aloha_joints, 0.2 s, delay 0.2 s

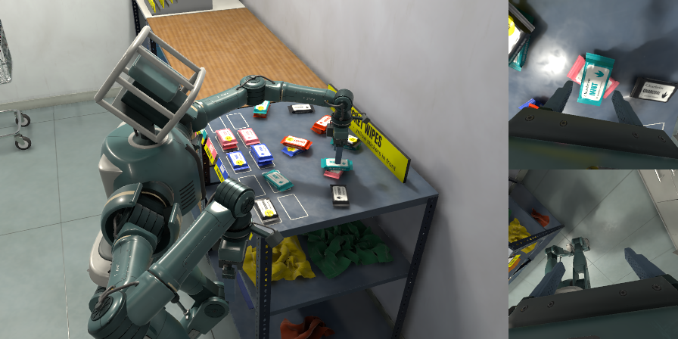R joints 146 81 -109 126 -60 114 -124, 278 -333 250, -1 0 -100, -9 -100 0, 110. L joints 93 49 -96 60 -86 88 9, 567 411 72, 0 -1 -100, -3 -100 1, 73. Torso joints 350. Base. Camera 355 -1083 1065, -4 81 -58, 100 6 1
[1.631, 0.855, -1.671, 1.049, -1.505, 1.538, 0.164, 0.66, 2.544, 1.406, -1.896, 2.205, -1.039, 1.983, -2.161, 1.00, 0.350, 0.000, 0.000, 0.000]

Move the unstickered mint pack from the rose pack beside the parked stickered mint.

[1.598, 0.857, -1.675, 1.055, -1.514, 1.500, 0.164, 0.66, 2.543, 1.405, -1.896, 2.204, -1.039, 1.983, -2.161, 1.00, 0.350, 0.000, 0.000, 0.000]
